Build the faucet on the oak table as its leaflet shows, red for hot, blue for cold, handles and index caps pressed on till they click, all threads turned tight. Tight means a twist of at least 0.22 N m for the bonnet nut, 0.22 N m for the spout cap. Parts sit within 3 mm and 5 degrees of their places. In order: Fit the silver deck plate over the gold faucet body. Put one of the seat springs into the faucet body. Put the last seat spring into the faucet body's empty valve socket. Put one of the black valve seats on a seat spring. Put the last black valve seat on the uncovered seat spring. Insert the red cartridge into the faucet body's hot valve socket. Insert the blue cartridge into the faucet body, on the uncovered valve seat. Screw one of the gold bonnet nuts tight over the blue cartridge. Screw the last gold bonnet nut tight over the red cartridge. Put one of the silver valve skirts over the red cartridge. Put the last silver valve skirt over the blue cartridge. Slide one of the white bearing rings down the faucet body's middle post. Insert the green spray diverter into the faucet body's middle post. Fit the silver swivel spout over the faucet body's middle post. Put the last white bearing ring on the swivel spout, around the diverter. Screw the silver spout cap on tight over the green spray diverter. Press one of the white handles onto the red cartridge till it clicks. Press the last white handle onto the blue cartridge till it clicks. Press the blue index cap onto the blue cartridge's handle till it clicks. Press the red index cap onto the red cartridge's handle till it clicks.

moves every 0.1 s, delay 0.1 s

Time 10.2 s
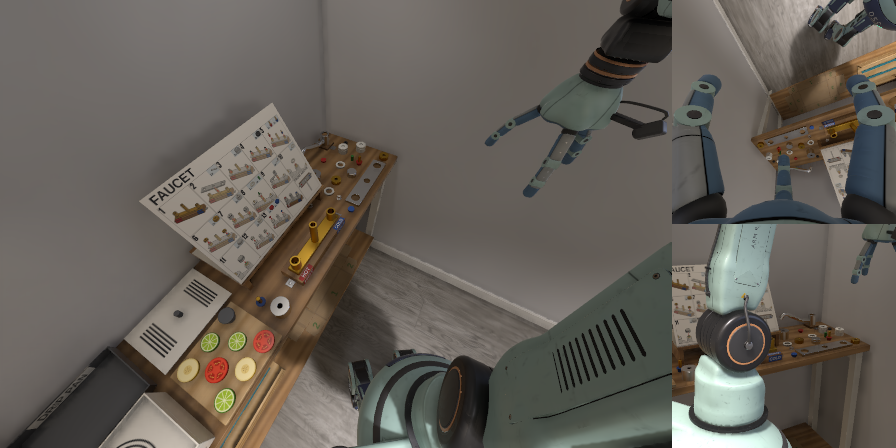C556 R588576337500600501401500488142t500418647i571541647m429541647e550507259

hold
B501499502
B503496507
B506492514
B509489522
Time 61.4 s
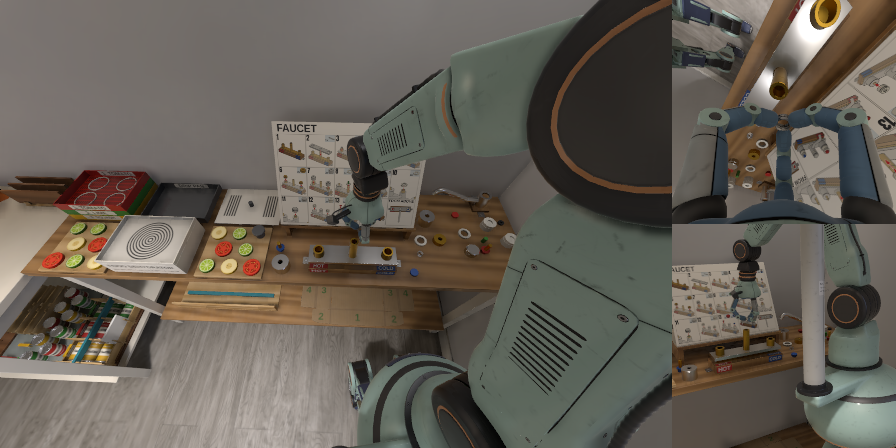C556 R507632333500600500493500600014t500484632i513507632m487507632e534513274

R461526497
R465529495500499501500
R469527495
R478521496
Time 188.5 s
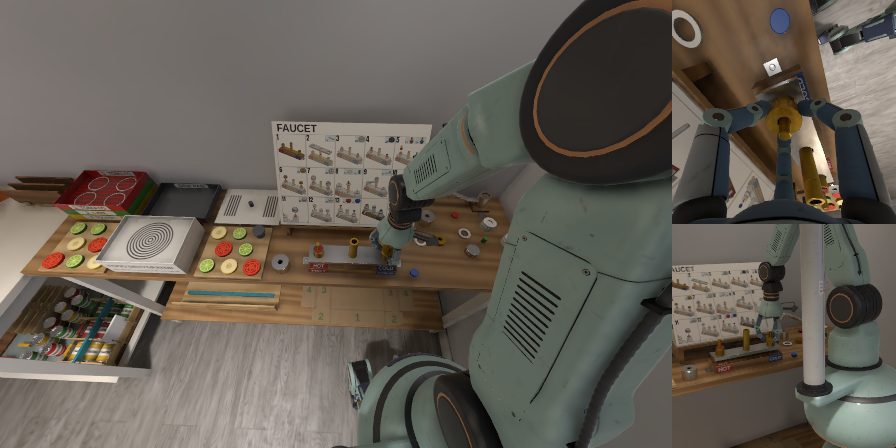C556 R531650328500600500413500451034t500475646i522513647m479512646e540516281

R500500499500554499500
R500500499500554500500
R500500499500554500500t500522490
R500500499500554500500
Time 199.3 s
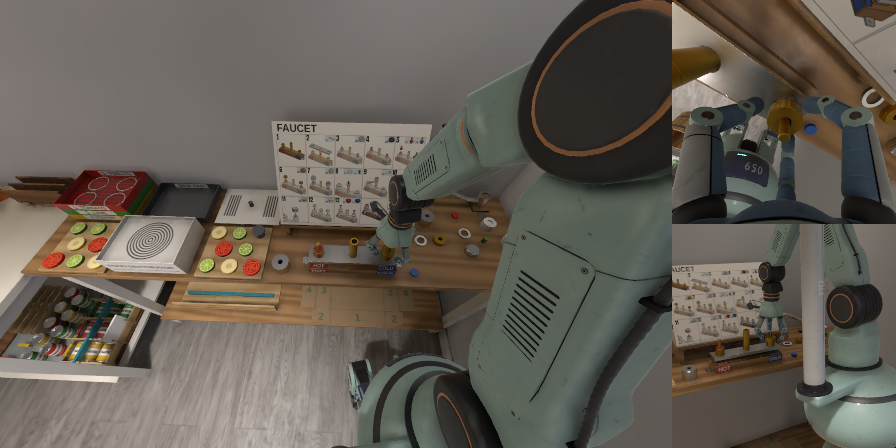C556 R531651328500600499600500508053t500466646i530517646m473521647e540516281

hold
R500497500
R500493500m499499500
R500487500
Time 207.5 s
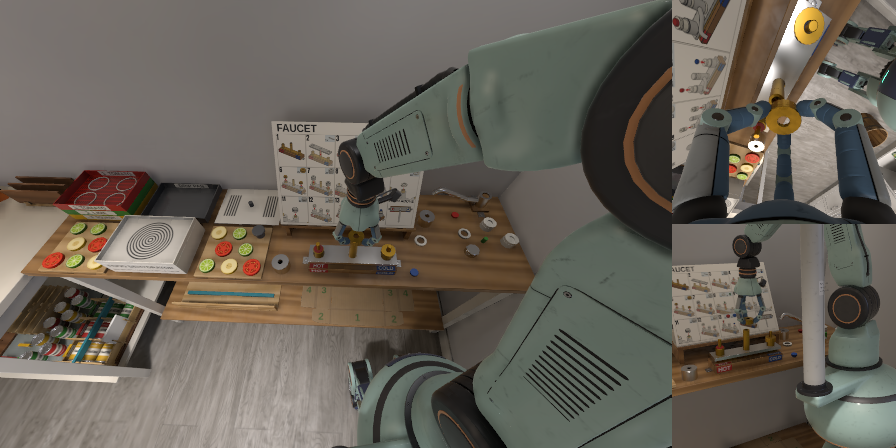C556 R504628326501600500495500400035t500475646i522512646m477513646e536510266

R453514500500479501500
R457517500500480501500
R461517500500482501500
R471513500500486501500
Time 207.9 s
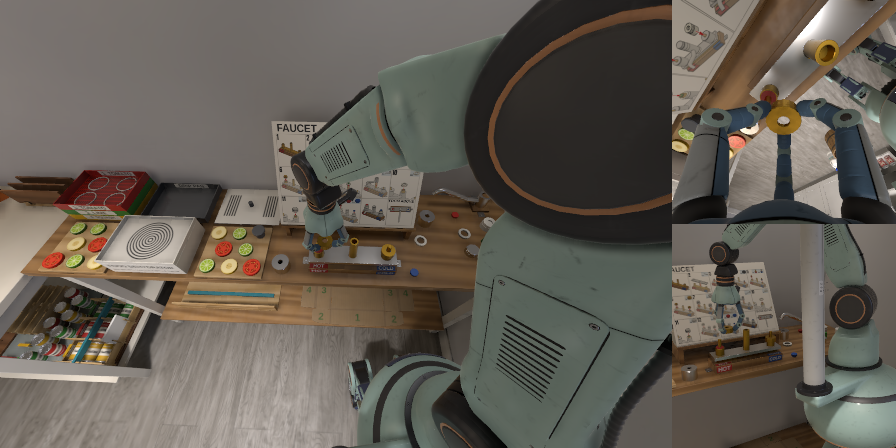C556 R484633325501600501524500403035t500475646i522512646m477513646e527514273

R482508500500491501500
R492504500t500513495i483491492m516490493
Rt500510496i486493494m513492494
hold
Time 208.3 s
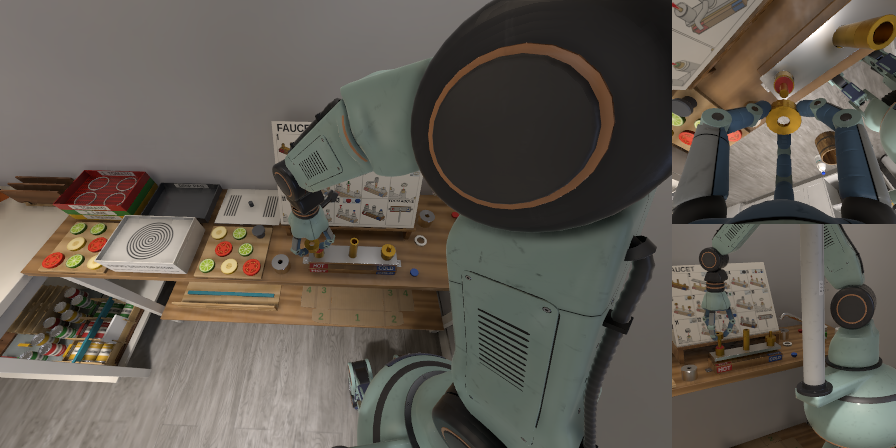C556 R477637325500600500535500406035t500475646i522512646m477513646e521517277

hold
R504501504
R508502509
R509502510
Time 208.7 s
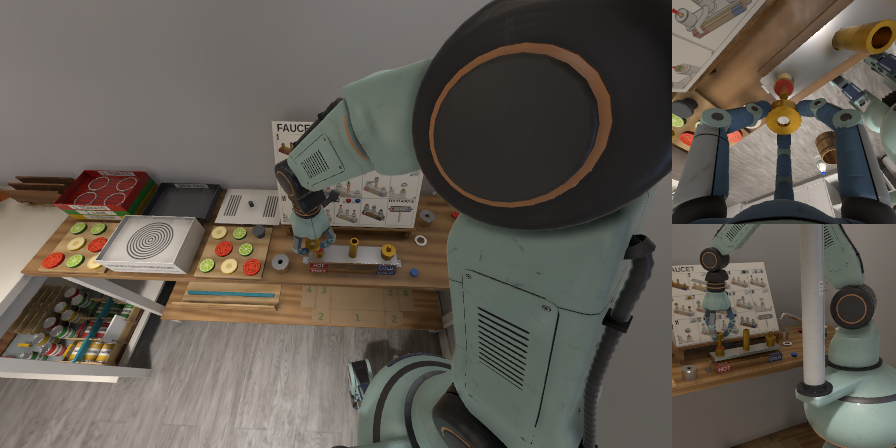C556 R478637327500600500535501406035t500475646i522512646m477513646e521517277

R507503508501500499500
R503508504
R501512501
R501511500
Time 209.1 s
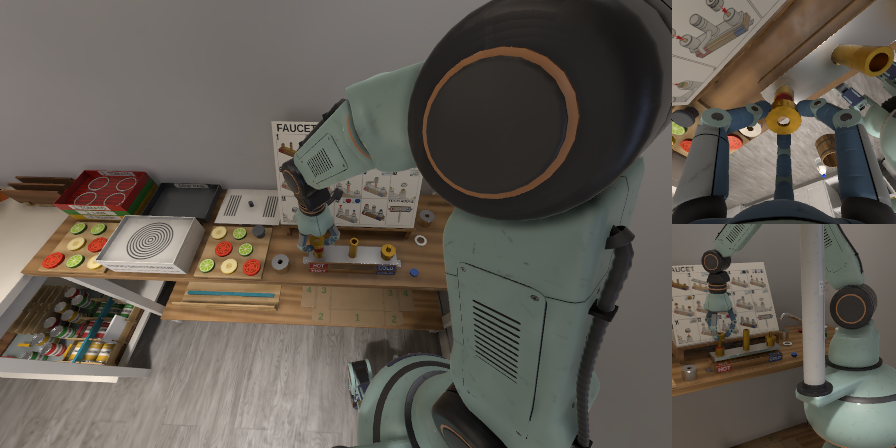C556 R480640329500600501535501406035t500475646i522512646m477513646e521518279

R500508500
R500507500
R500506500
R500503500
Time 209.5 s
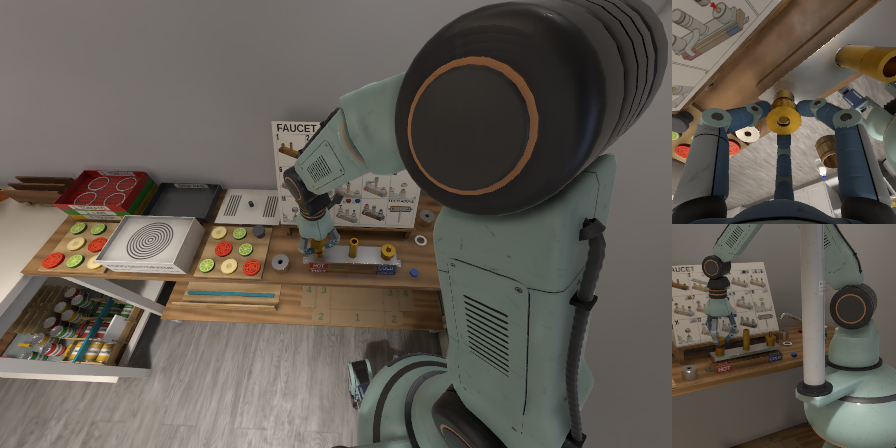C556 R480643329501600501535501406035t500475646i522512646m477513646e520520281

R500501500
hold
hold
R500506500
R500512500
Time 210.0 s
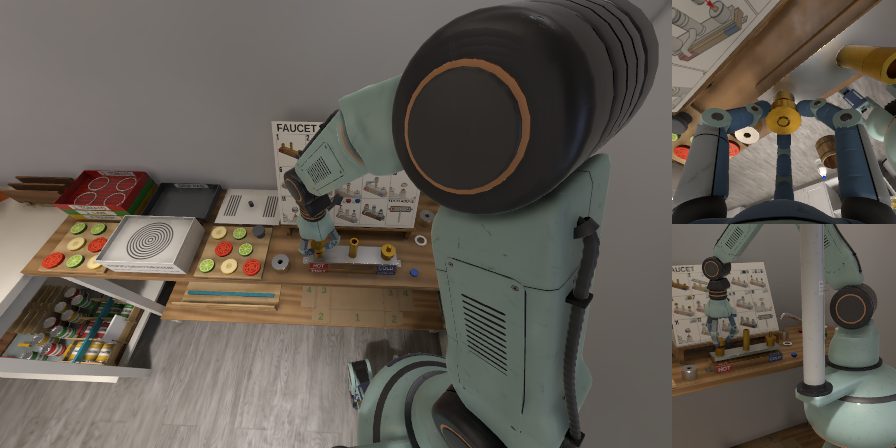C556 R480644329500600501535501406035t500475646i522512646m477513646e520520282

R500512500
R500509500
R500505500
Rt500511496i485492494m514491494
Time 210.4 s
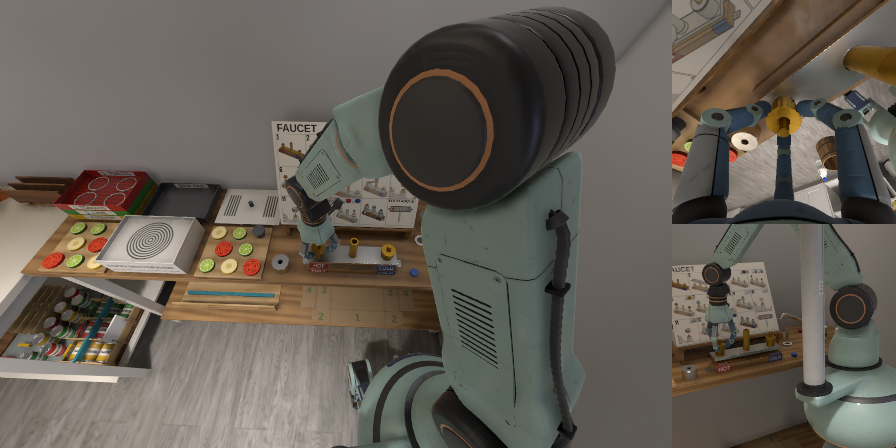C556 R480649329501600501535501406035t500475646i522512646m477513646e518522284

Rt500513495i483491492m516489493
Rt500514494i481490491m518488491
R500501500500502500500t500518492i477487488m522486488
R500501500500513500500t500520491i475486486m525485486
R500502500500527500500i474486485
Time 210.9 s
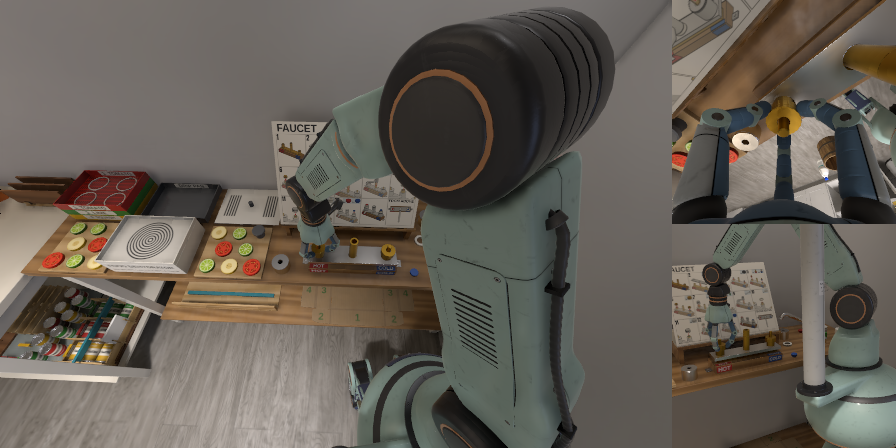C556 R480649329500600501531501405034t500475646i521512646m477513646e518522284

R500502500500541500500
R500501500500550499500
R500501500500553499500
R500502500500554500500
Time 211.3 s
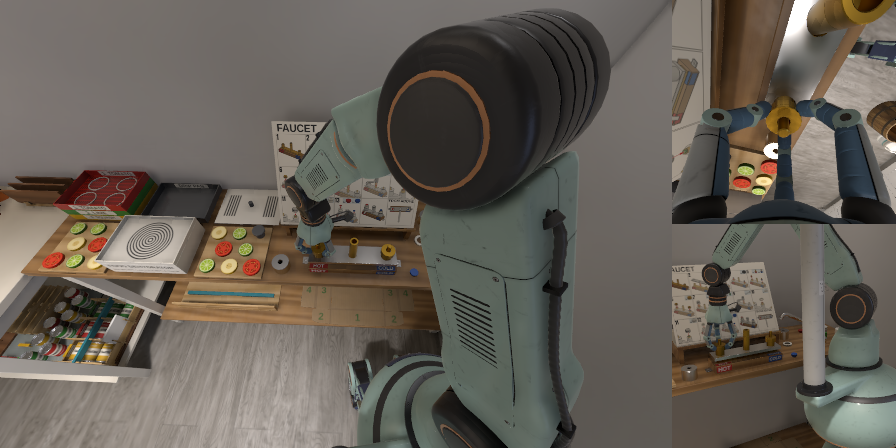C556 R480649329501600501469501405034t500475646i521512646m478514645e518522284

R500501500500554500500
R500501500499555500500
R500502500499554500500
R500501500500554499500
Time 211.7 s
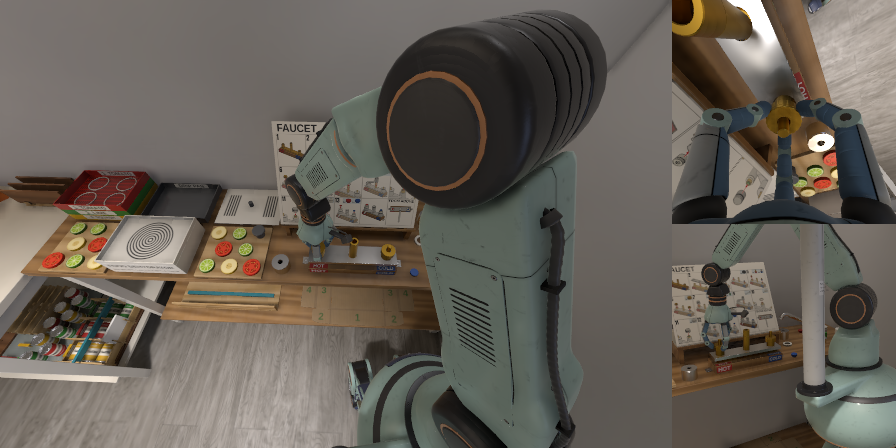C556 R480649329501600499410500456034t500475646i522512646m478514645e518523285

R500501500500554499500
R500502500500553499500m523483487
R500501500500553500500
R500501500500554500500
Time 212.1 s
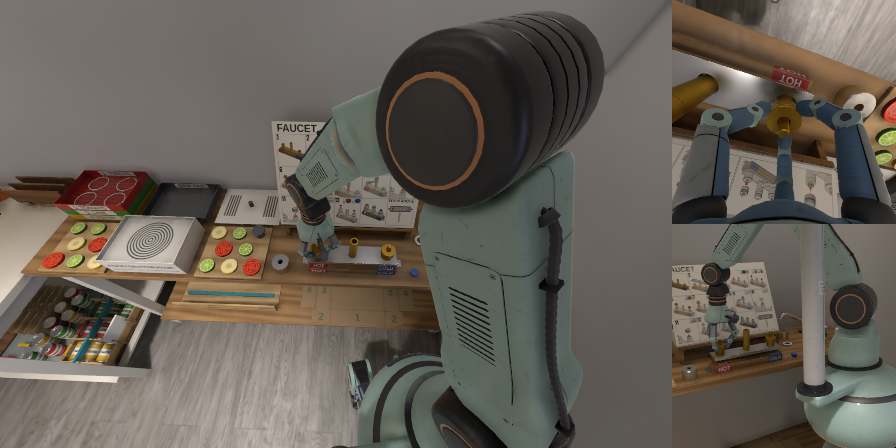C556 R480649329501600499406501534034t500475646i522512646m478513645e517523285

R500502500500553500500
R500502500500553500500
R500501500499553500500
R500501500499553499500
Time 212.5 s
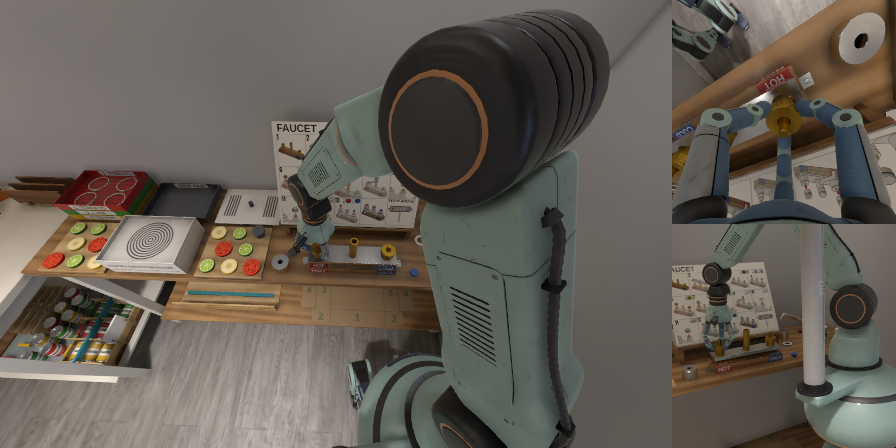C556 R480649329499600499460501592034t500475646i521512646m478513645e518523285

R500502500500553499500
R500502500500554500500
R501501500500553500500
R501501500500552499500
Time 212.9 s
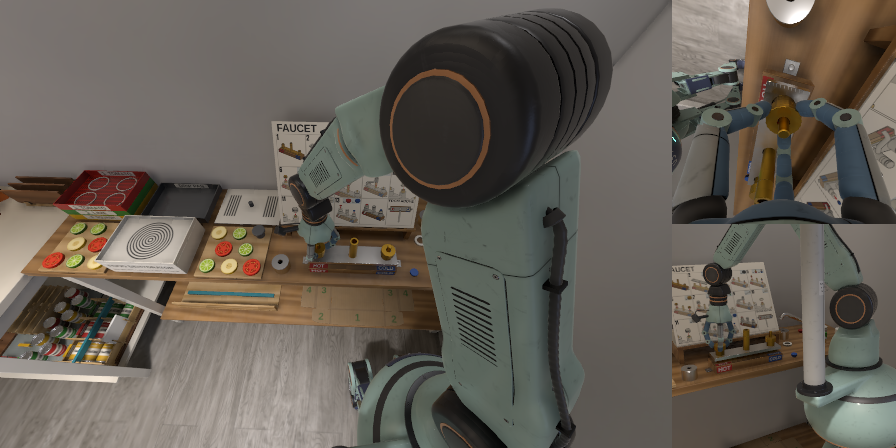C556 R480649329498600499538501592034t500475646i521512646m478513645e518523285

R500502500500553499500i473488486
R500501500500553500500
R501501500500554500500
R501502500500554500500
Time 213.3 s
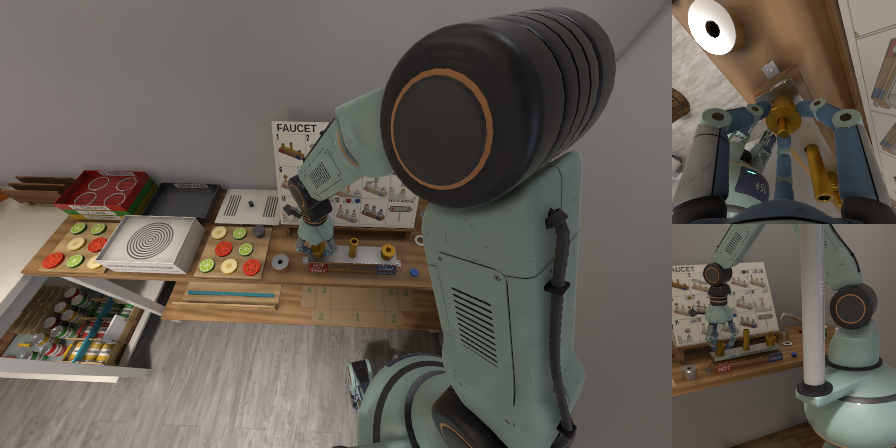C556 R480649330498600501593502538034t500475646i521512646m478513645e518522284

R500502500500554499500
R500501500500552499500
R500501499500544500500
R500502499500535500500
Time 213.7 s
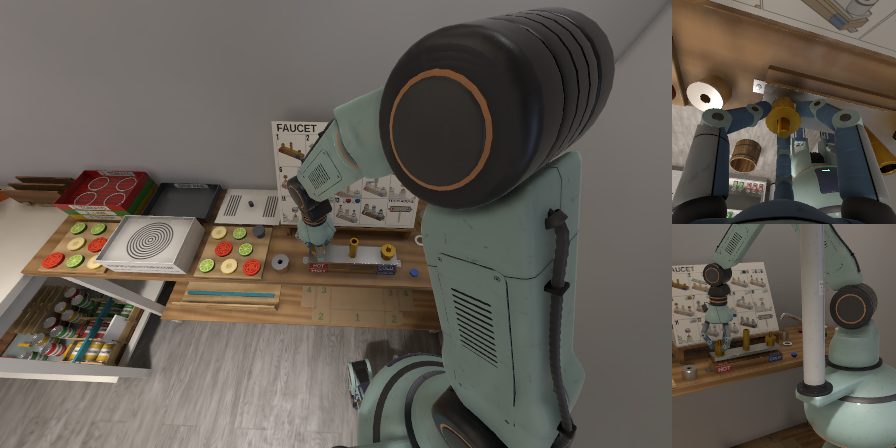C556 R480649330499600501592501461034t500475646i521512646m477513646e518522284

R500502500500519500500
R500501500500507500500
hold
Ri475486486
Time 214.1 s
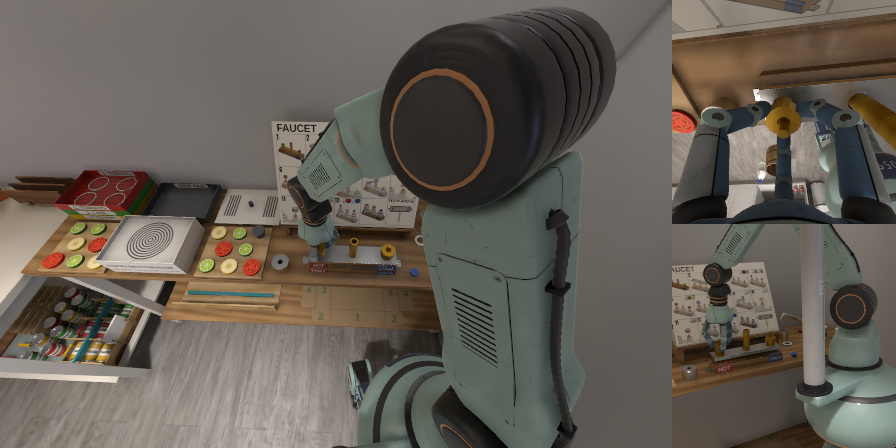C556 R480649330499600502579502439034t500475646i521512646m477513646e518522284

Rt500515493i480489490m519488490
Rt500505498i493496497m507496497
Rt500499500i501501500m499500500
Rt500497500i502502500m497501500
Rt500497500i503502500m497501500
R500501500i502501500m498501500
Rm499501500
Rt500499500i502501500
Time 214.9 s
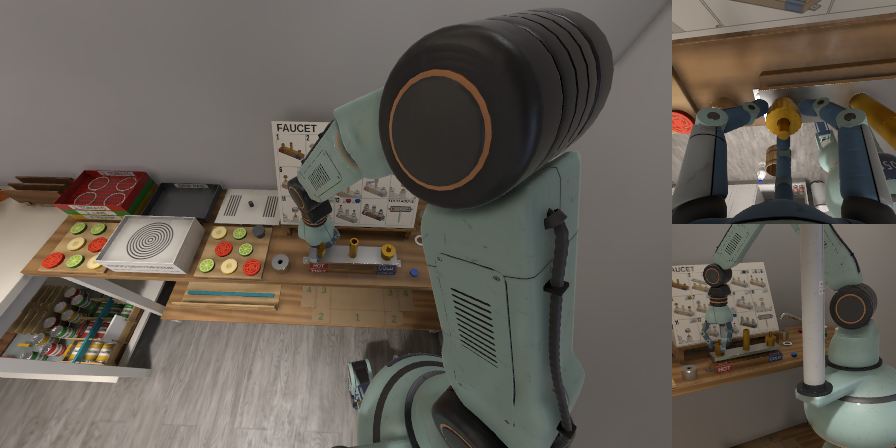C556 R480650330499600501580502439042t500471646i524514646m474514646e518522284

R500500500500497500500t500498500i502501500
R500500500500486499500t500498501m500501501
R500500500500472499500i502501501
R500500500500459500500i501500500
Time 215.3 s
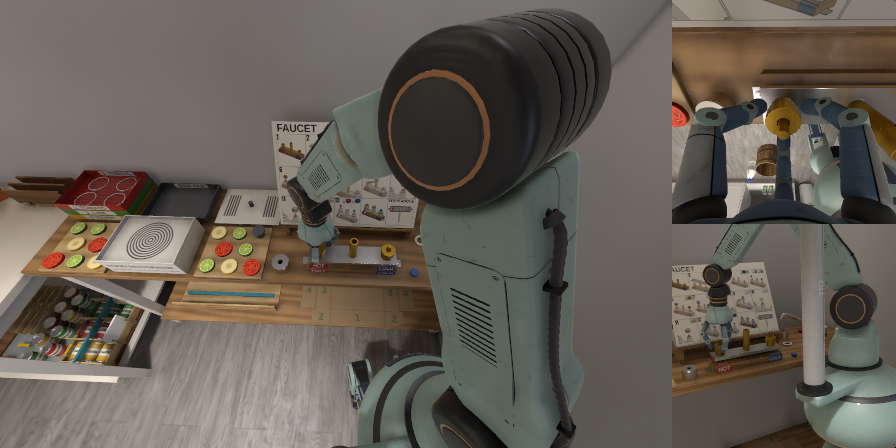C556 R480650329500600501588501452045t500469646i526515646m473515646e518522284

R500500500500451500500i501500500
R500500500500448500500
R500500500500446500500
R500501500500446499500m499500500
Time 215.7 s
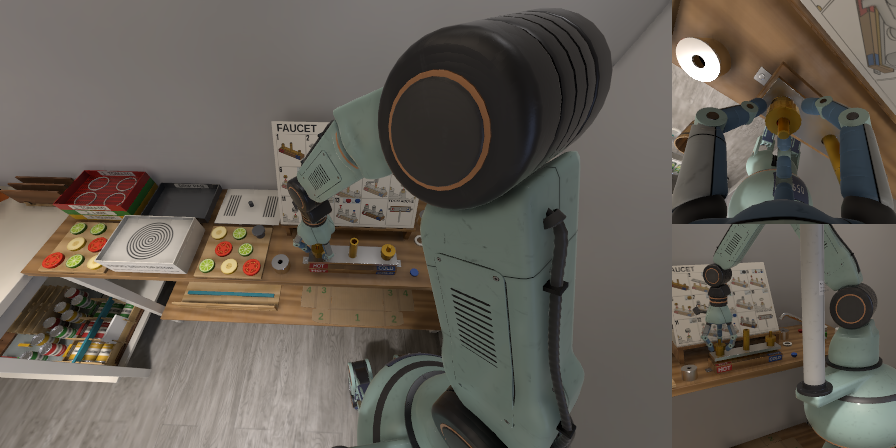C556 R480650329499600501597500523046t500469647i527516646m473516647e518522284

R500501500500446499500
R500500500499447500500
R500500500499448500500
R500500500500447500500
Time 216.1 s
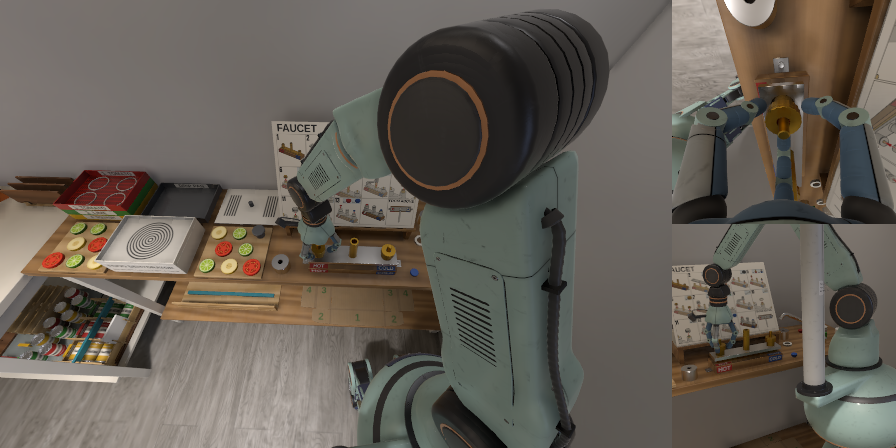C556 R480650329500600501550500586047t500469647i527516646m472516647e518523285

R500500500500447500500
R500500500500447500500
R500500500500447500500
R500500500500447500500
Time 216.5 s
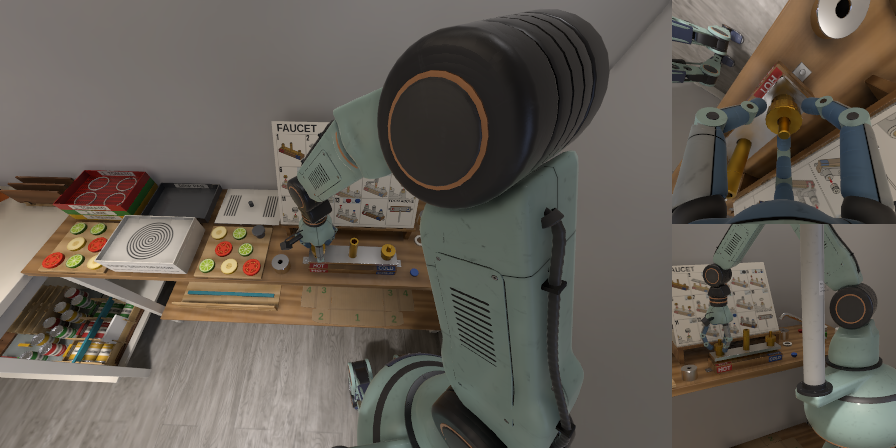C556 R480650329499600501473499596047t500469647i527516646m472516647e518523285

R500500500500446500500
R500500500500447500500
R500500500500447500500
R500501500500447500500
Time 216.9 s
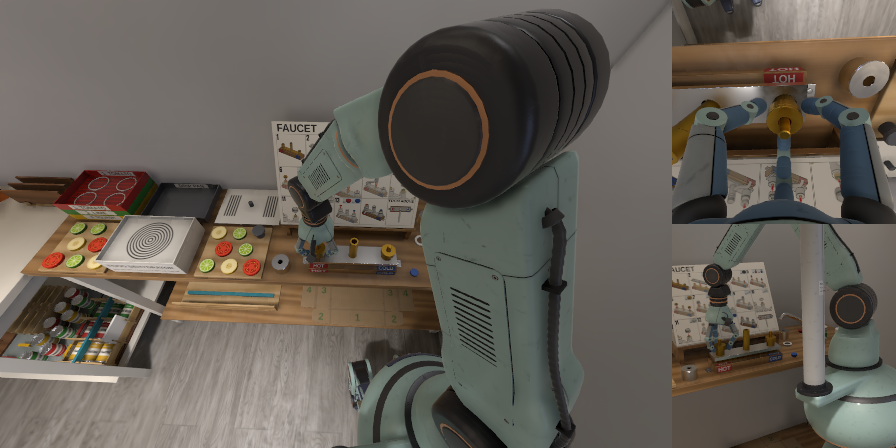C556 R480650329499600501412499547047t500469647i527516646m472516647e518523285

R500501500500447500500
R500500500500447500500
R500500500500446500500
R500500500500446500500
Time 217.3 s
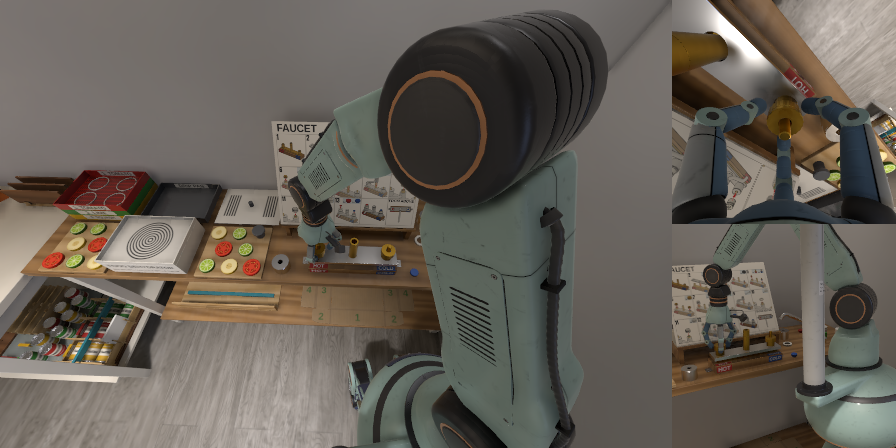C556 R480650329499600500405499469047t500469647i527516646m472516647e518523285

R500500500500446500500
R500500500500446500500
R500500500500447500500
R500500500500446500500
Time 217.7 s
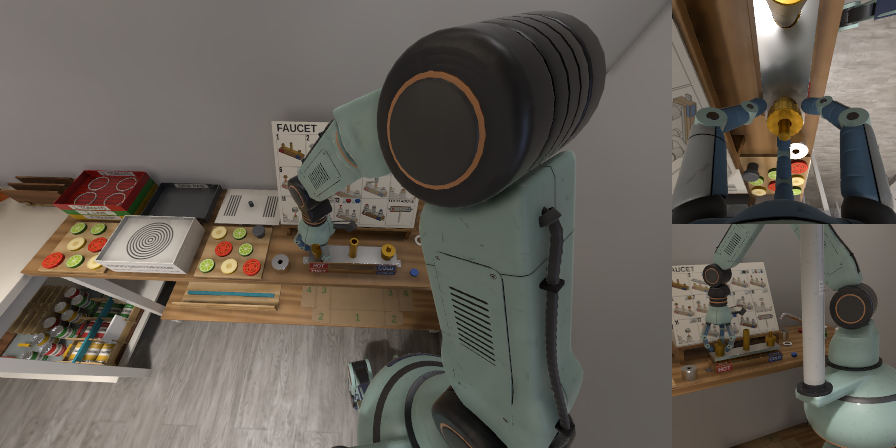C556 R480650329499600500457500410047t500469647i527516646m472516647e518523285

R500500500500448500500
R500500500500455500500
R500500500500465500500
R500500500500480500500
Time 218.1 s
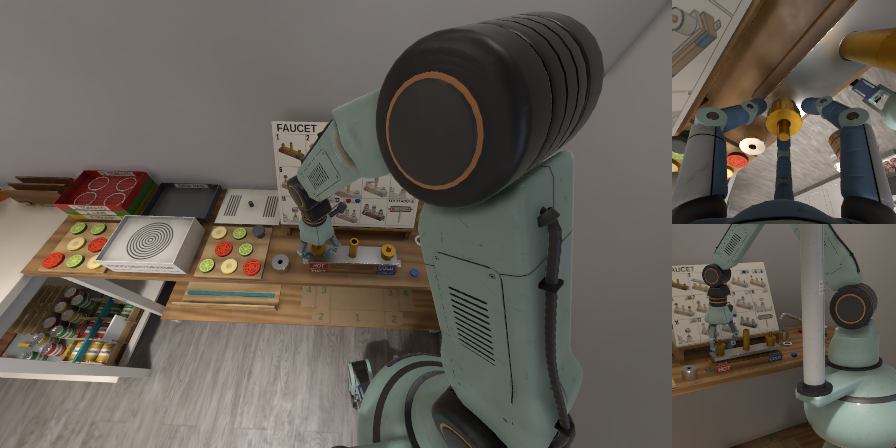C556 R480650329500600500526500404047t500469647i527516646m472516647e518523285

hold
hold
Rt500505500i496498500m505497500
hold
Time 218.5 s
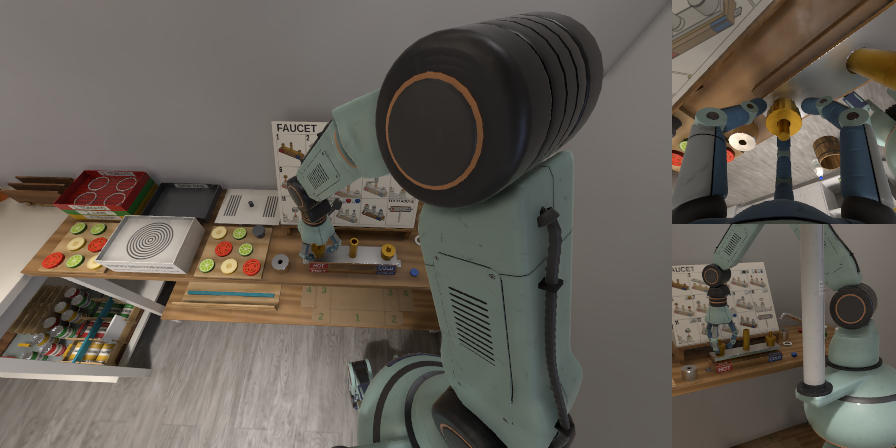C556 R480650329500600500537500407047t500469647i527516646m472516647e517523285

Rt500505500i496498500m505497500
Rt500505500i496498500m501500500
Rt500501500i496498500
Rt500502499i499500500m503499499
Rt500509496i490494495m513492494
Rt500518492i481488489m523486488
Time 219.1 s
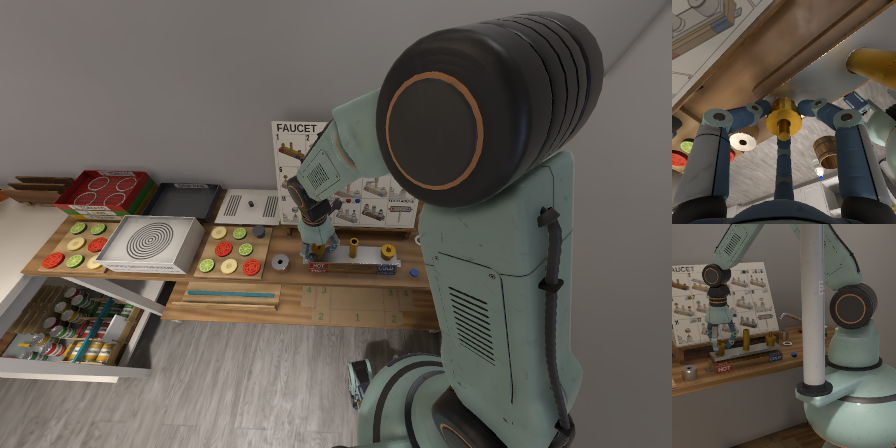C556 R480650329500600500537500407038t500474647i523513647m476514647e517523285

R500500500500502500500t500523489i474485484m529483483
R500500500500514500500i475485486
R500500500500528500500m527484485
R500500500500541500500t500521490i475486486
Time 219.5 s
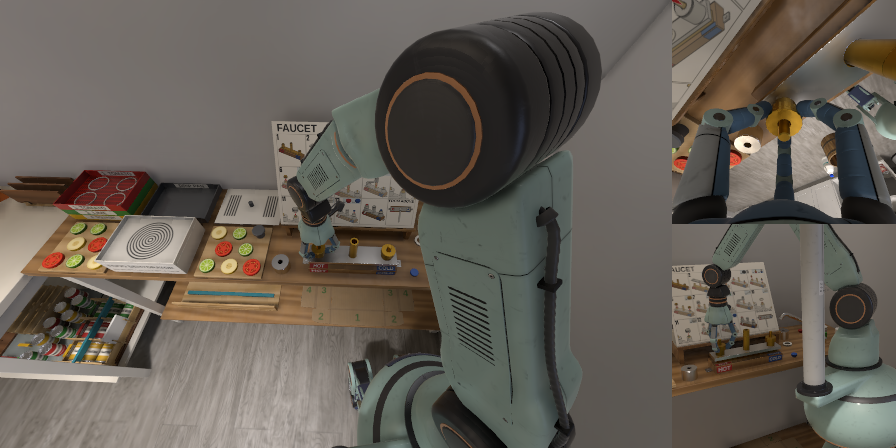C556 R480650329500600500523500403034t500476646i522512646m478514646e517523285

R500500500500549500500
R500500500500553500500
R500500500500553500500
R500500500500553499500
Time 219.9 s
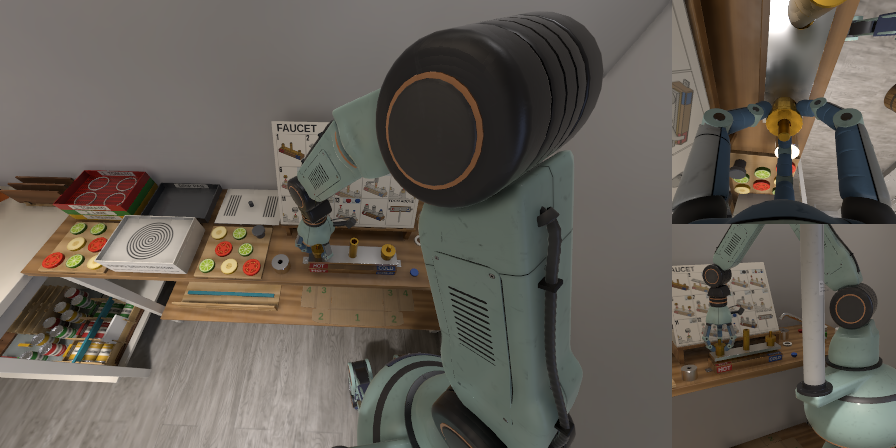C556 R480650329499600500452500412034t500476646i522511646m479514646e518523285

R500500500500554499500i474487485m525482485
R500500500500554500500
R500500501500554500500
R500500501500553500500
